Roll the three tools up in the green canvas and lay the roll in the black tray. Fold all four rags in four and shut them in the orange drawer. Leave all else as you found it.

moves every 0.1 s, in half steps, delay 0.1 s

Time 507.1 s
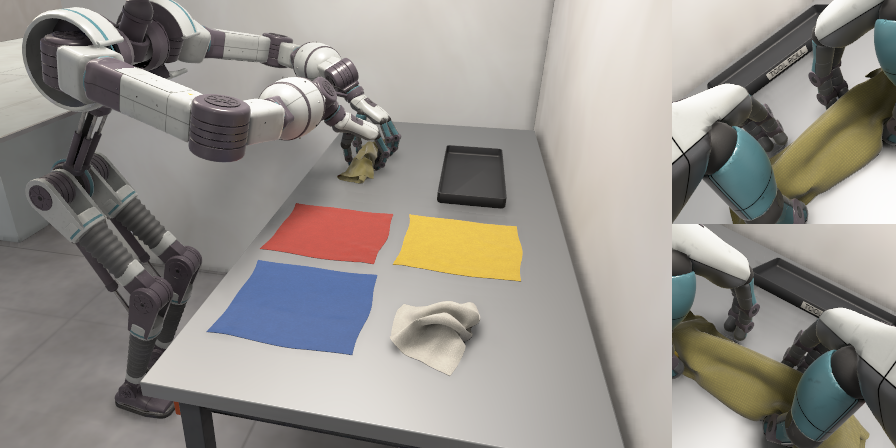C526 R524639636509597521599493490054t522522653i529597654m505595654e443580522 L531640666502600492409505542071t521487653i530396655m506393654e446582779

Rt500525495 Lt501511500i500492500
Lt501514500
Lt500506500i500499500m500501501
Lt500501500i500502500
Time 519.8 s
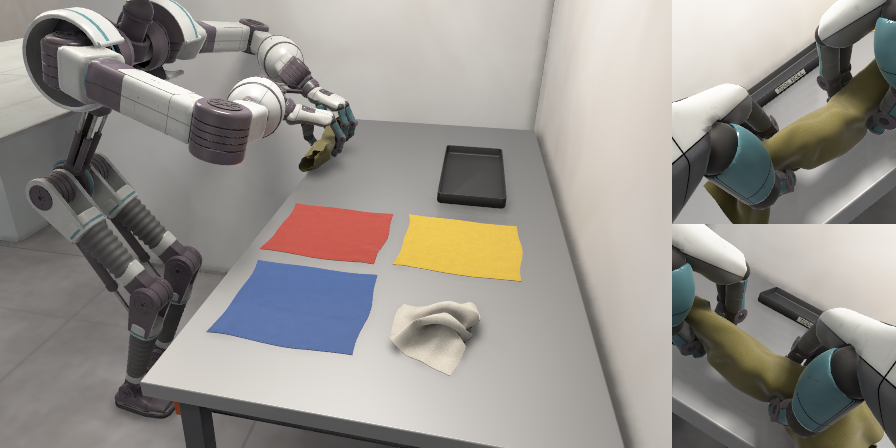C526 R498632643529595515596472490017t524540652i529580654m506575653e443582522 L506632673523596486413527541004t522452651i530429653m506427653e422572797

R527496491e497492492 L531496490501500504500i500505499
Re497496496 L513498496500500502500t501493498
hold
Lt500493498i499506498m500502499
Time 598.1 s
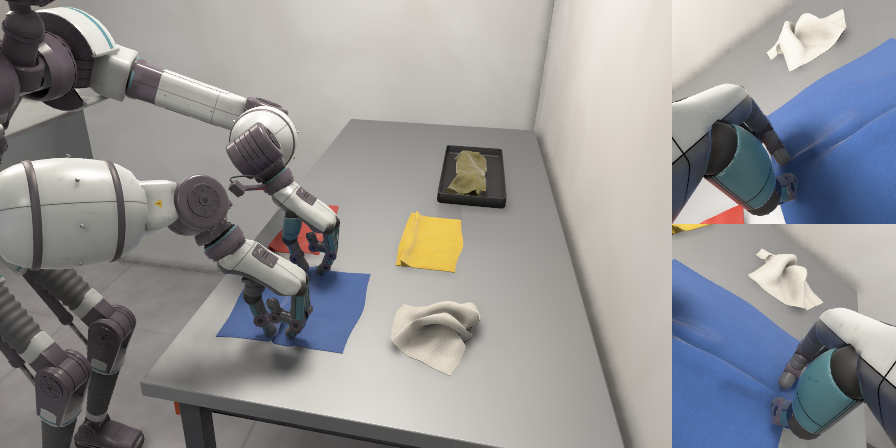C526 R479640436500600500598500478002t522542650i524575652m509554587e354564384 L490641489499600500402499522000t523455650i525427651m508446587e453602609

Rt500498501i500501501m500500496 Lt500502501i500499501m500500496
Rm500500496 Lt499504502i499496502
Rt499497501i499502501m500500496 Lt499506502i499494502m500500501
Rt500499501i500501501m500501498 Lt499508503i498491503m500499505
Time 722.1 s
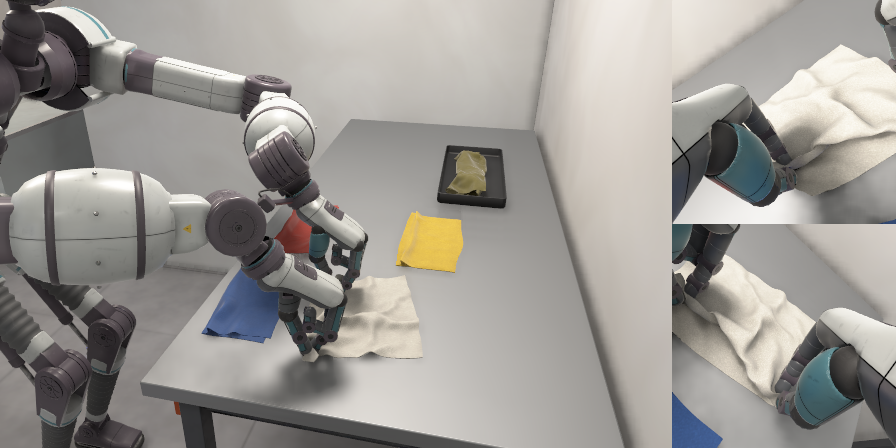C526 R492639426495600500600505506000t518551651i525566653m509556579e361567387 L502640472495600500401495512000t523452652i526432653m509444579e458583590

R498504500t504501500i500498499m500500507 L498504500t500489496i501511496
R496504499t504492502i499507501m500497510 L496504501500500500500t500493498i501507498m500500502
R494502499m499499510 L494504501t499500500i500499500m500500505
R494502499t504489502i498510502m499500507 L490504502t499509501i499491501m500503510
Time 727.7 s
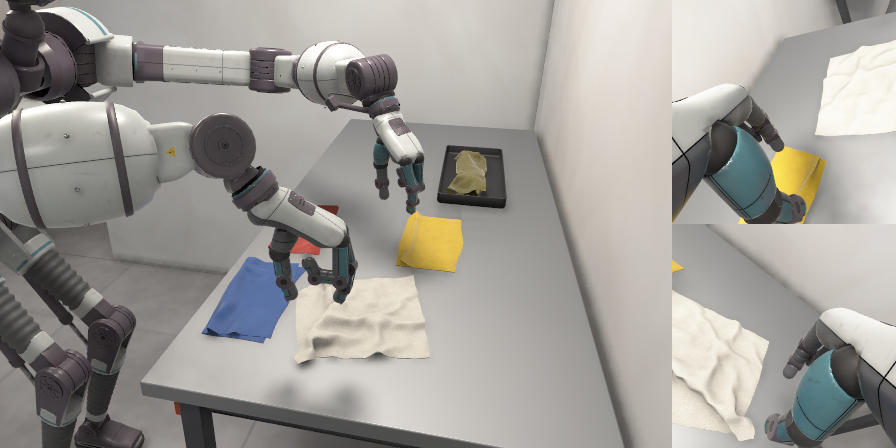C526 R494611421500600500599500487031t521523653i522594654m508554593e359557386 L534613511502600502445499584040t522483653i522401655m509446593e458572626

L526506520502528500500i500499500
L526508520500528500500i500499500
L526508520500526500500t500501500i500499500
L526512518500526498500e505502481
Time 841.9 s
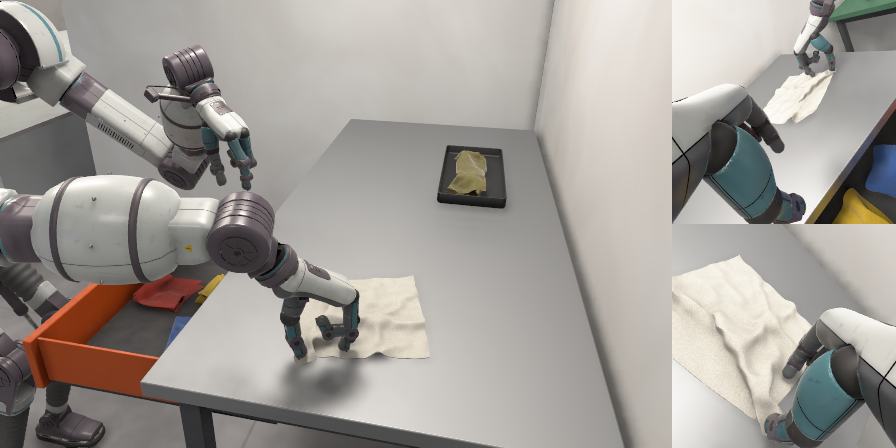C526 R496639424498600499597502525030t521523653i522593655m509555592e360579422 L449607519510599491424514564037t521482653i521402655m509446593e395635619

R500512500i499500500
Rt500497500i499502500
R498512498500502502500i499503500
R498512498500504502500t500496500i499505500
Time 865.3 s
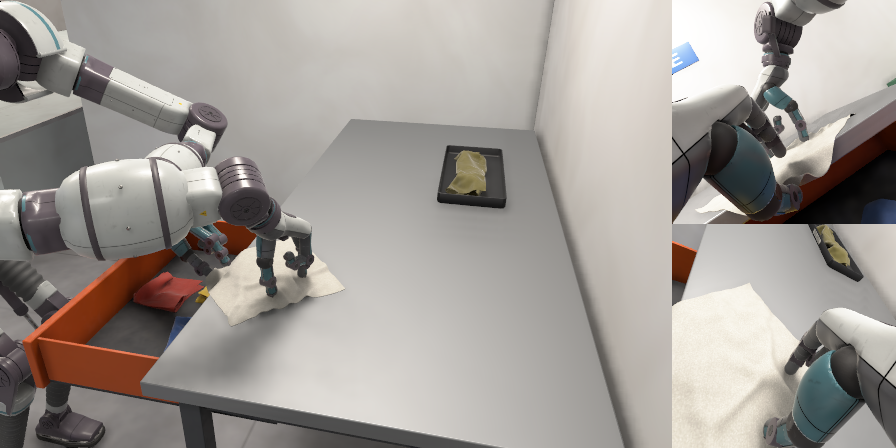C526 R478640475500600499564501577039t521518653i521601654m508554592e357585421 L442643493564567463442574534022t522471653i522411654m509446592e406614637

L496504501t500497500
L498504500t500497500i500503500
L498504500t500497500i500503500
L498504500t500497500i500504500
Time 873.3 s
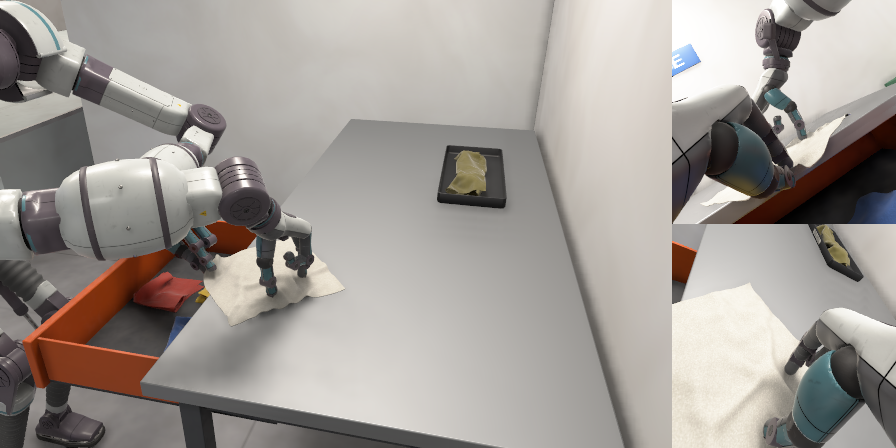C526 R478640475500600499564501577039t521518653i521601654m508554592e357585421 L436643495564567463442574534000t520451654i525432656m509445585e405616638

L492496503
L492496503
L492498501
L492498501
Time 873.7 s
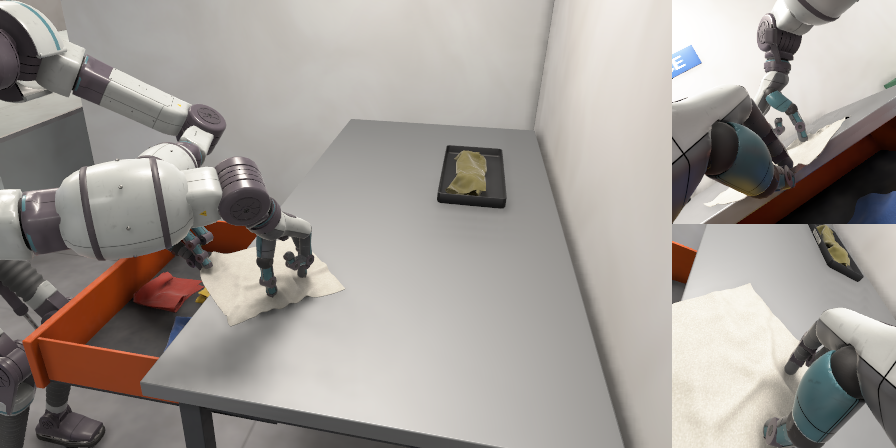C526 R478640475500600499564501577039t521518653i521601654m508554592e357585421 L434642495564567463442574534000t520451654i525432656m509445585e404616639

L492498501
L490496502e502496502
L490496502e502496502
L490496502e502498502
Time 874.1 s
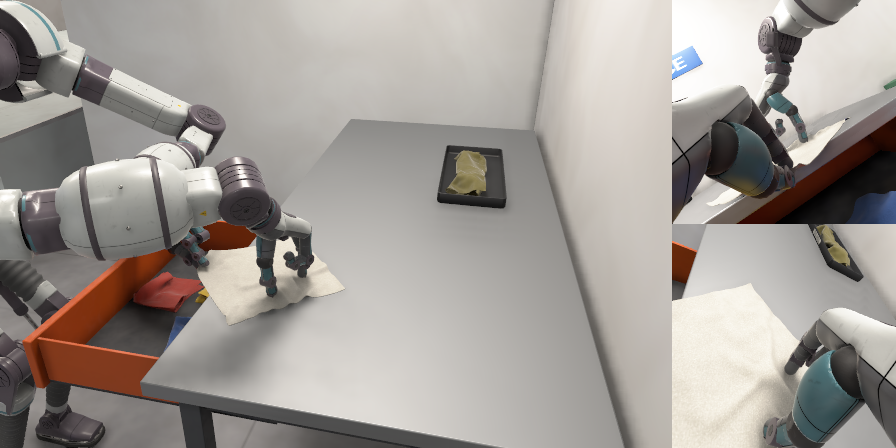C526 R478640475500600499564501577039t521518653i521601654m508554592e357585421 L432641496564567463442574534000t520451654i525432656m509445585e404616639

L491498504500500500500
L490498502
L490498502
hold
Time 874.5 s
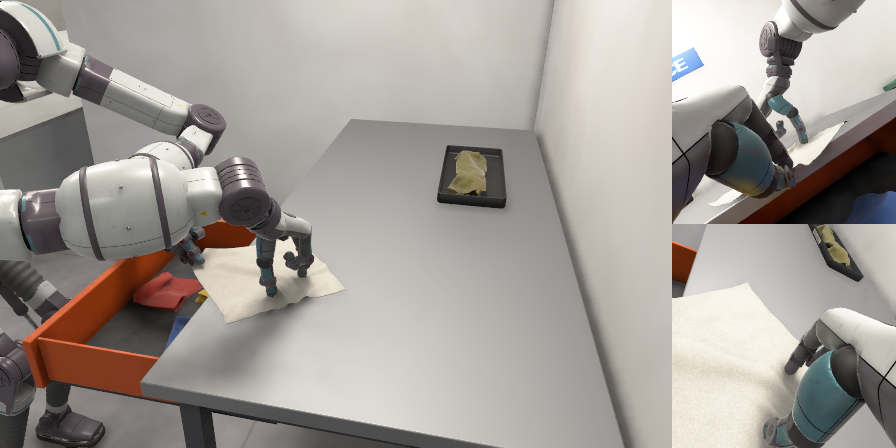C526 R478640475500600499564501577039t521518653i521601654m508554592e357585421 L430641497564567463442574534000t520451654i525432656m509445585e404616639

hold
hold
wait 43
L496500501
L492498501
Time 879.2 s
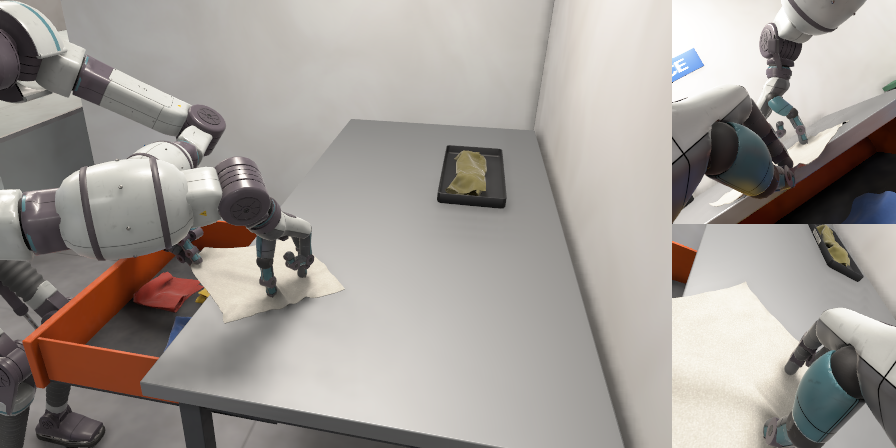C526 R478640475500600499564501577039t521518653i521601654m508554592e357585421 L429640497564567462442574534000t520451654i525432656m509445585e404616639

L491498504
L491498504
L490500502
L490500502
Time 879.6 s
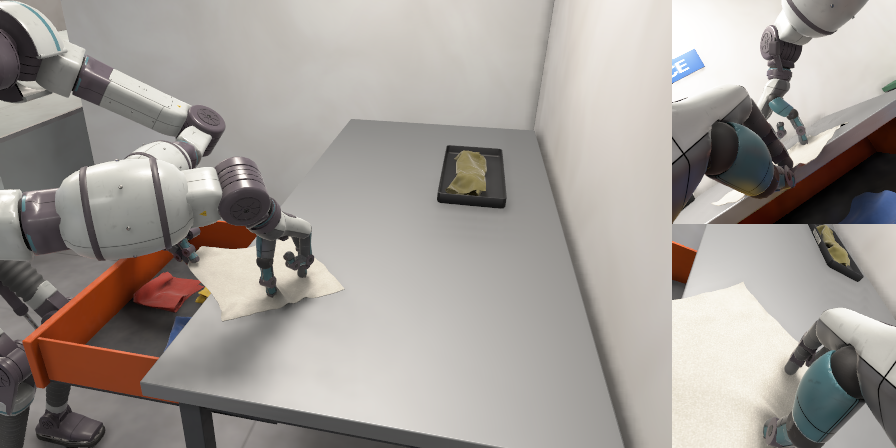C526 R478640475500600499564501577039t521518653i521601654m508554592e357585421 L427640497564567463442574534000t520451654i525432656m509445585e404617640

L488498502e502498500
L489498504
L490498502
L490500502
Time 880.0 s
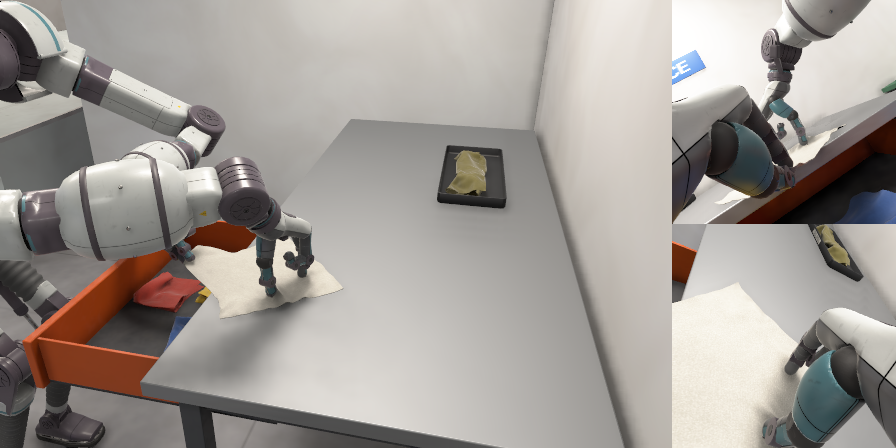C526 R478640475500600499564501577039t522518653i521601654m508554592e357585421 L425639498564567462442574534000t520451654i525432656m509445585e404617639

L488498502
L489498504
L489498504
Ri500499501 L490498502
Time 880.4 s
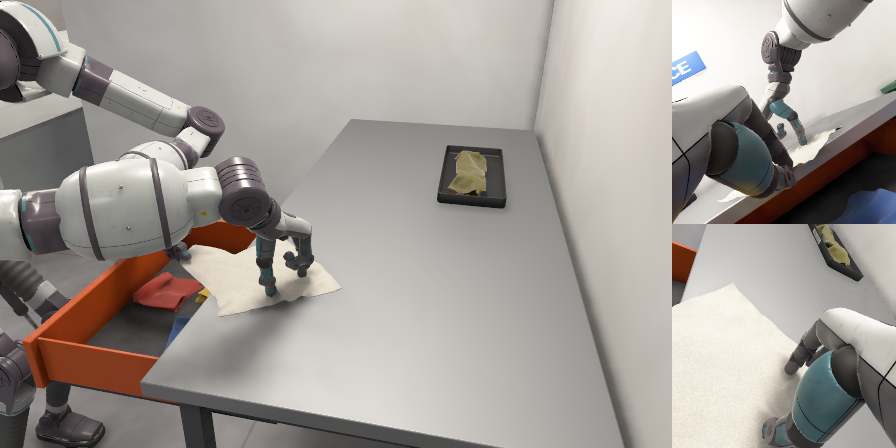C526 R478640475500600499564501577039t523518653i521600654m508554592e357585421 L423639498564567462442574534000t520451654i525432656m509445585e403618640

L492498501
hold
hold
hold
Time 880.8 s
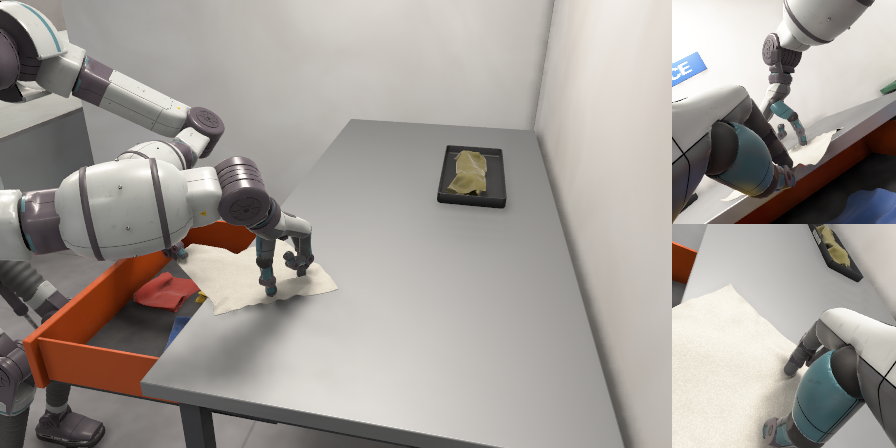C526 R478640475500600499564501577038t522518653i521599655m508554592e357585421 L422639499564567462442574534000t520451654i525432656m509445585e403618640

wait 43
R500512498
R500514498 Lt502495498i501505498m500500501
Rt500499500i500501500m500500501 Lt502500499i500501499m500500504
R500516498i499500500 Lt502504499i500498499m500500507
Ri499500500 Lt501505500i499497499m500500506
Lt500505500
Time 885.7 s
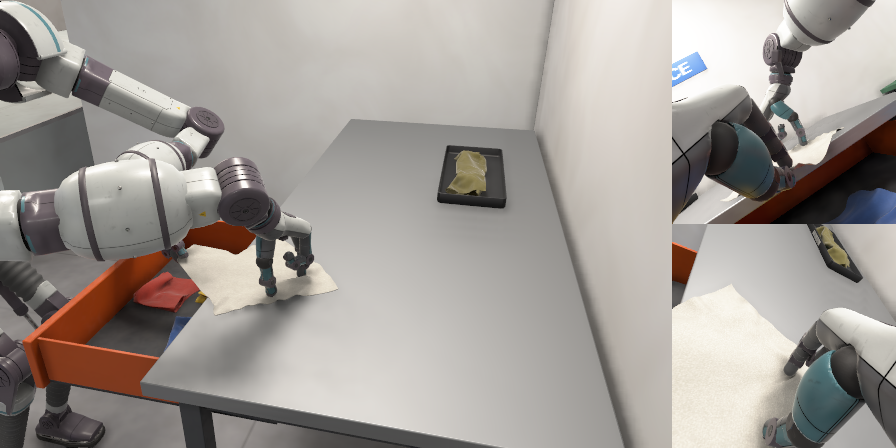C526 R478640475500600499564500577038t522518653i522599655m508554592e357585421 L422639499564567462442574534000t521452653i525431655m509446590e403618640

Rt500499500 Lt500502500i500498500
Ri500501500
R499516496
hold
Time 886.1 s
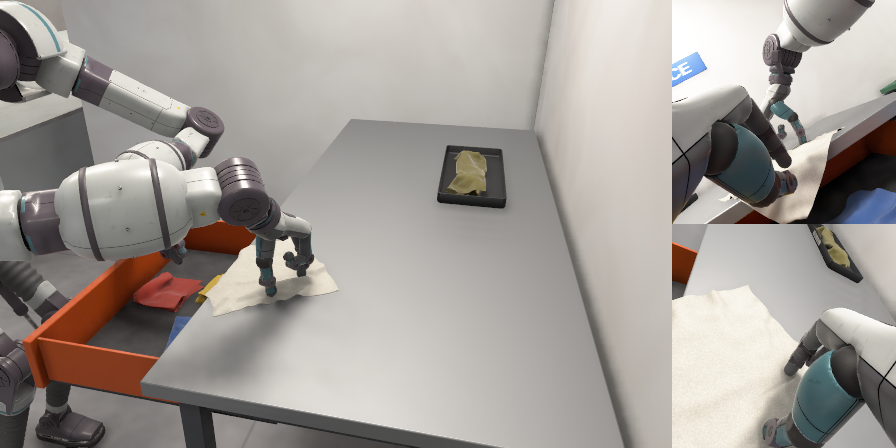C526 R478640475500600499563500577039t522517653i521599655m508554592e357585421 L421639499564567462442574534000t521456653i524428655m509446593e403618640

Rt499499500
R500516498
hold
Rt500499501
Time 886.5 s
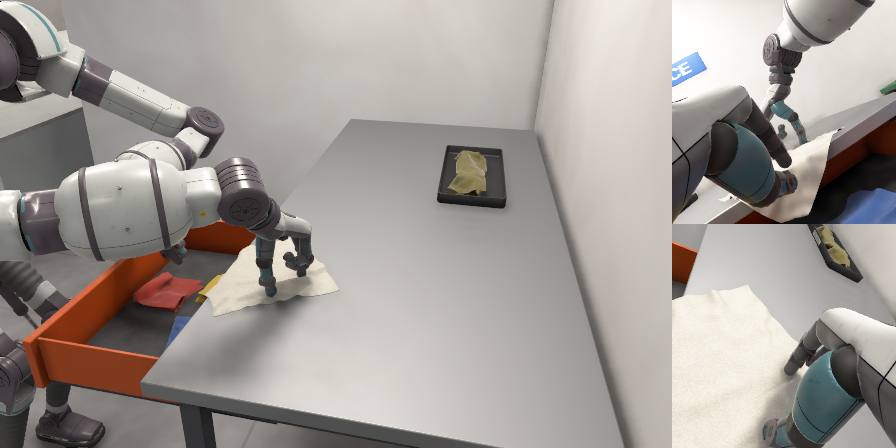C526 R478640475500600499563501577039t521517653i521599654m508554592e357585421 L421639499564567462442574534000t521456653i524428655m509446593e403618640

hold
hold
hold
Ri500500501
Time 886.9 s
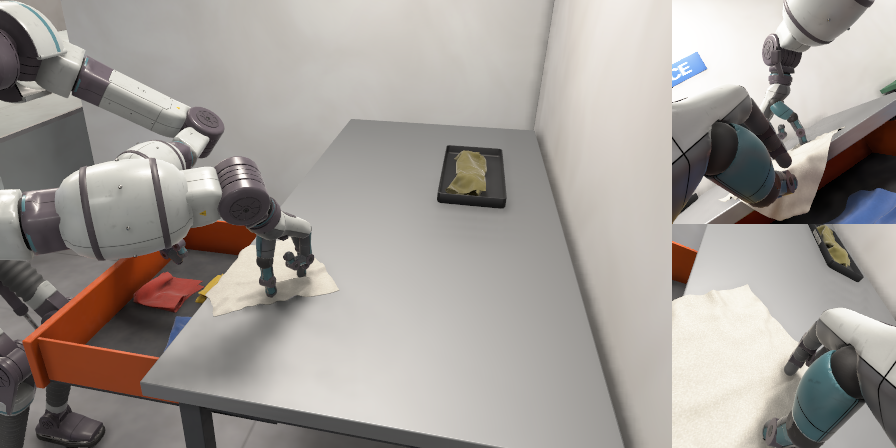C526 R478640475500600499564501577039t521517654i521599654m508554592e358585421 L421639499564567462442574534000t521456653i524428655m509446593e403618640

Rt500498500
hold
hold
Rt501500499
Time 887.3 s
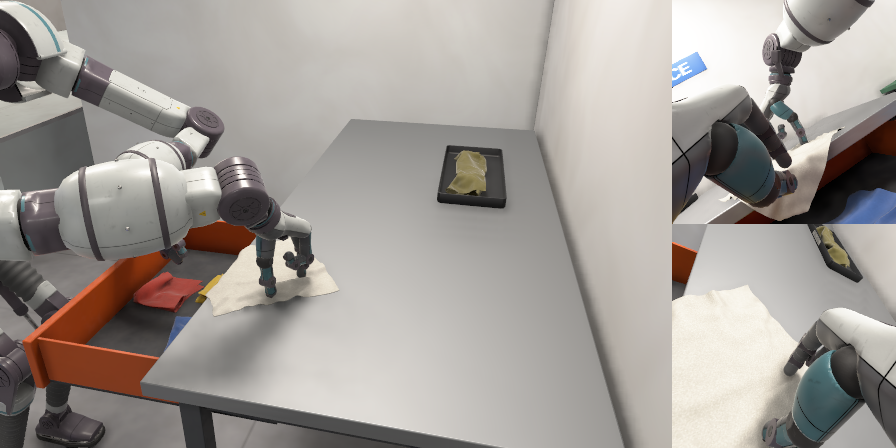C526 R478640475500600499564501577040t521516654i521599655m508554592e357585421 L421639499564567462442574534000t521456653i524428655m509446593e403618640

Ri500500499
hold
hold
Rt500501500
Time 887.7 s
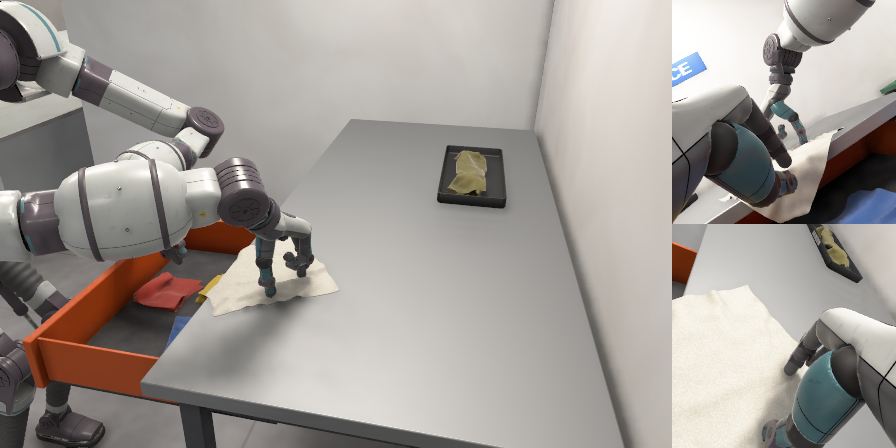C526 R478640475500600499564500577041t521516653i522599654m508554592e357585421 L421639499564567462442574534000t521456653i524428655m509446593e403618640

hold
hold
hold
Rt500501501i499499501
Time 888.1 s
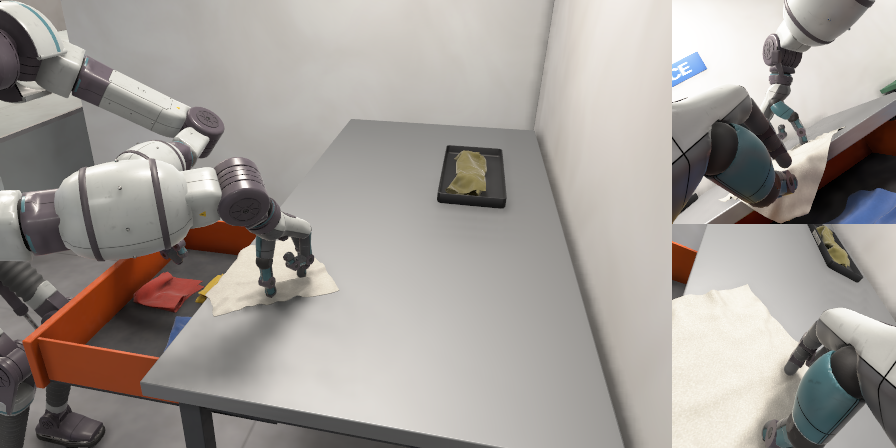C526 R478640475500600499564501577040t521516653i522600654m508554592e357585421 L421639499564567462442574534000t521456653i524428655m509446593e403618640

L504504499i500501500
Rt500502501 L511512502502500502500
L521524504503500506500t500499500e503490508
R500514498 L525528506504500509500t500497499i500503499m500500499
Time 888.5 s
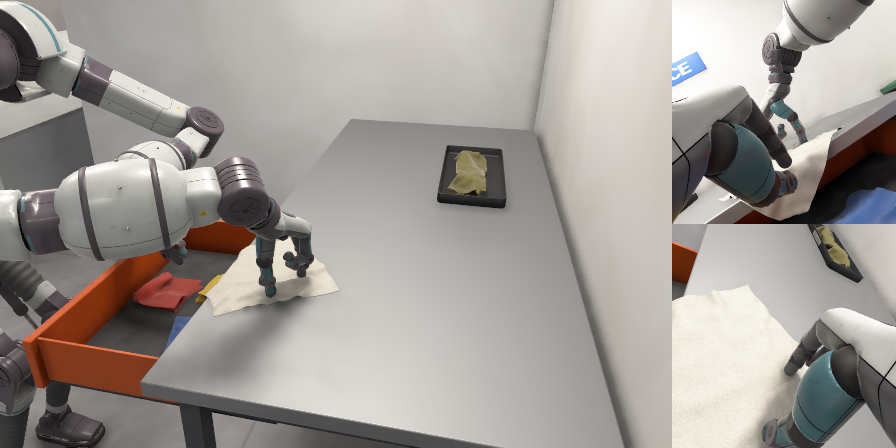C526 R478640475500600499563501577040t521516654i521599655m508554592e357585421 L422639499564567463442574534000t521455653i524428655m509446593e403618640

Rt501501499 L527528505506500509500t500499500i500501500m500500501
Rt501501499 L525526506506500509500t500499500i500501500m499500500
R499512496 L525526506506500509500t500498500i500502500m500500497
L523522504504500509500t500499500i500502500m500501500
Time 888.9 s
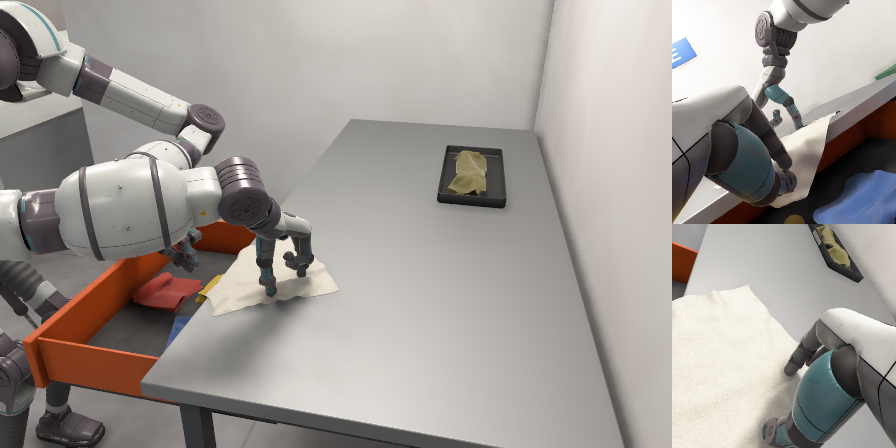C526 R478640475500600499563501577038t522518653i521599655m508554592e357585421 L427645500560572465438569537000t521454653i524430655m508446593e403616642

Rt500499500i501500500 L521520504504500509500t500497500i501504500m500500501e505488505
R500512498 L521518502506500509500t500497500i501504500m500500502
L520516500505502507500i500503500
L518512497505500507500t500501500i500501500
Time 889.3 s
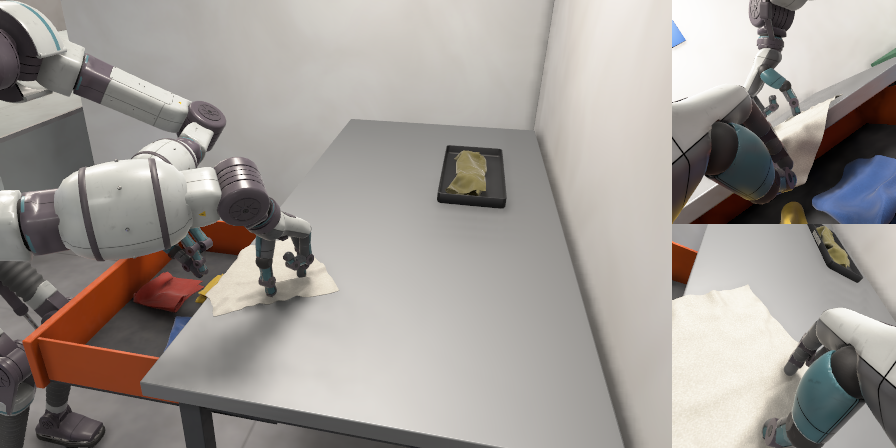C526 R478640475500600499564501577039t522517653i522599655m508554592e357585421 L431650502555577468433564539000t522452653i525433655m508446593e404614643

Ri500499500 L518510497504500509500t500497499i500504499m500500498
L517508495m500500496
L518508497
L516508497502500500500m500500496e505494495
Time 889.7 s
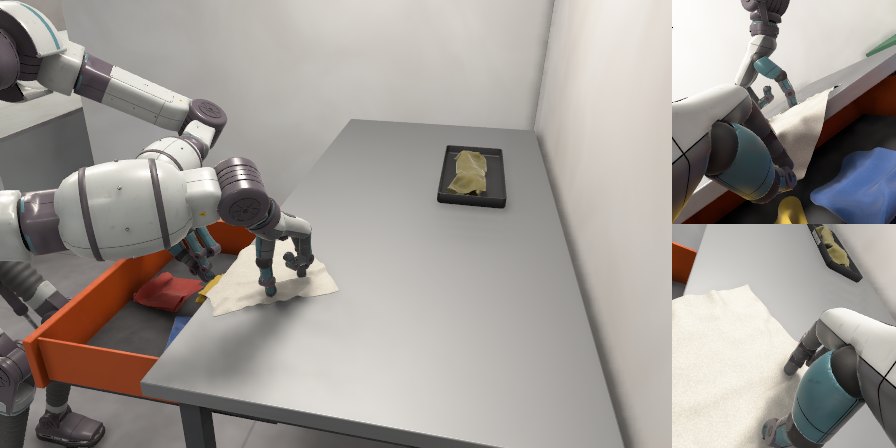C526 R478640475500600499564501577039t522517653i522599655m508554592e357585421 L435652501551581470430559541000t521452653i525435655m508446591e405613643

L517508495m500500497e507492495
Ri500499500 L517506495m500500497
L515506495
L513504496
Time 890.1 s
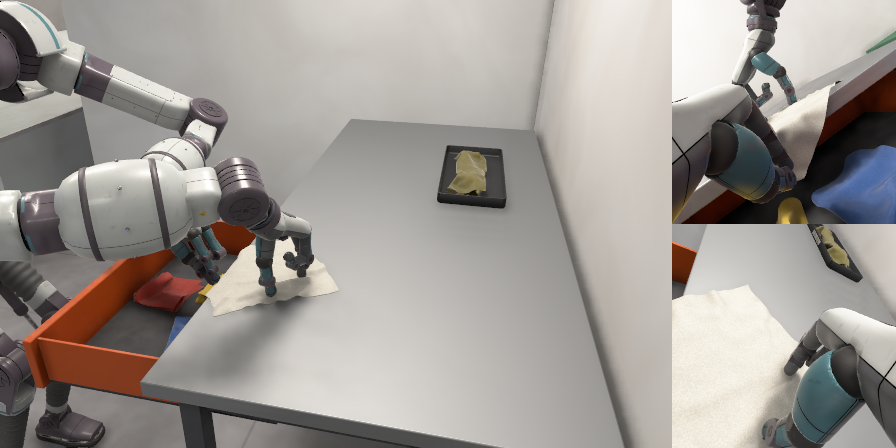C526 R478640475500600499564501577039t522517653i522599655m508554592e357585421 L438653500551581470430559541000t521452653i525435655m508446587e406612642

L514504497
Rt499499501 L512504498
hold
hold
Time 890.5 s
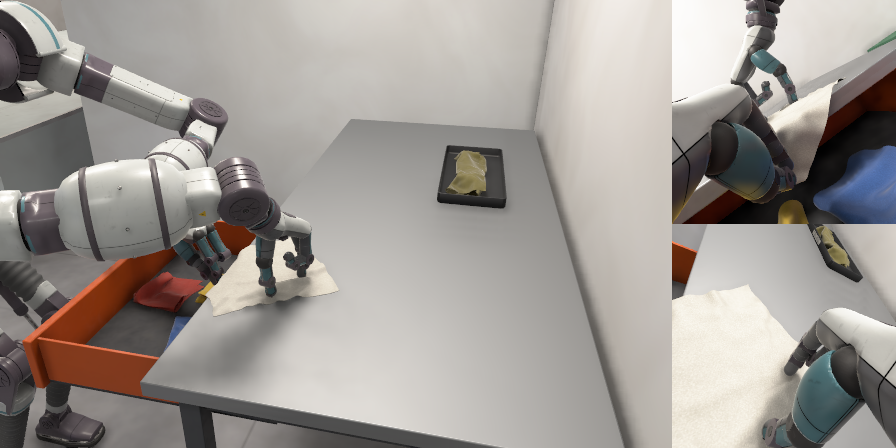C526 R478640475500600499564501577039t522517653i521599655m508554592e357585421 L440654500551581470430559541000t521452653i525435655m508446586e406612641

hold
hold
Rt500500499 L504502499
L506502497
L506500497
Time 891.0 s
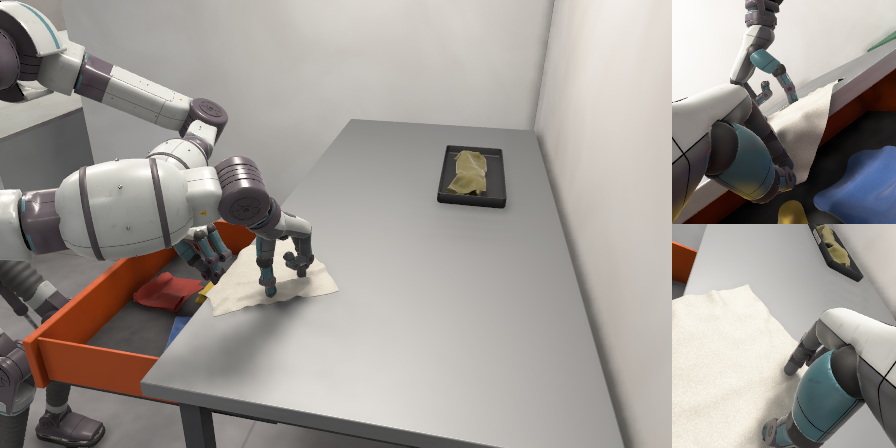C526 R478640475500600499564501577040t521517653i521599655m508554592e357585421 L441654500551581470430559541000t521452653i525435655m508446586e406612641

L506500497
R502512498 L506500499
L506502499
R506512497i499499500
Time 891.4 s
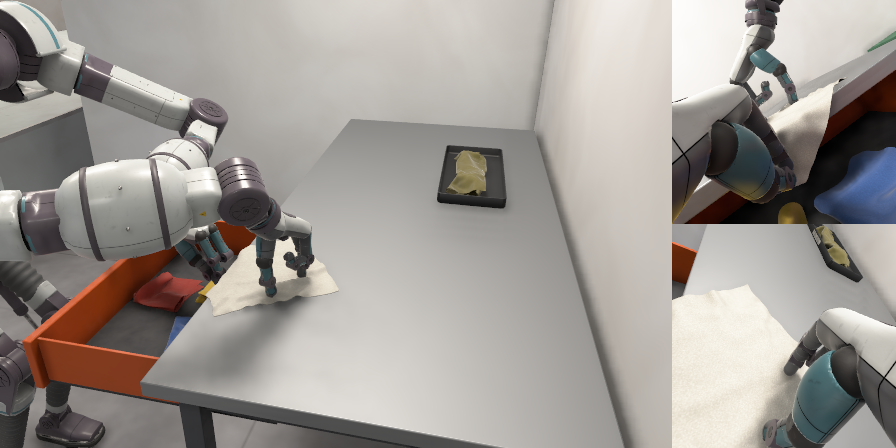C526 R479640475500600499564501577040t521516653i522599655m508554592e357585421 L441654499551581470430559541000t521452653i525435655m508446586e406612641

R508512497
R509512496
R511510496
R511510496i499501500
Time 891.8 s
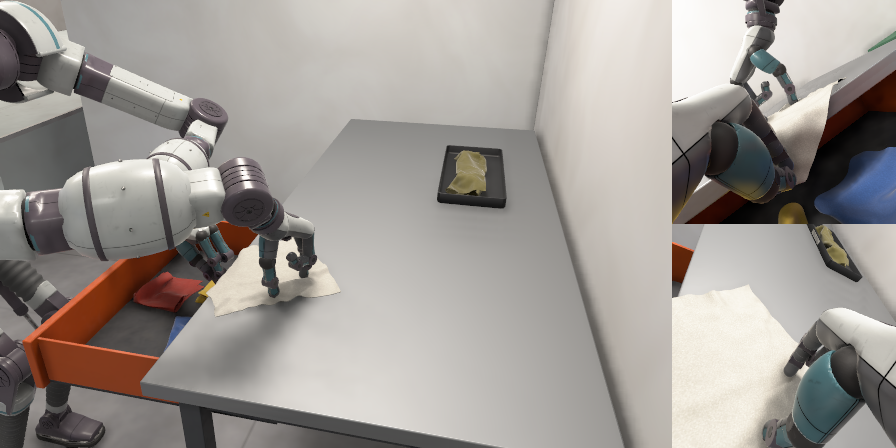C526 R480640474500600499563501577039t521516653i521597654m508554592e358585422 L442654499551581470430559541000t521452653i525435655m508446586e406612641

R511512496i499502500
R511512496
R511510496i500503500
R511510496
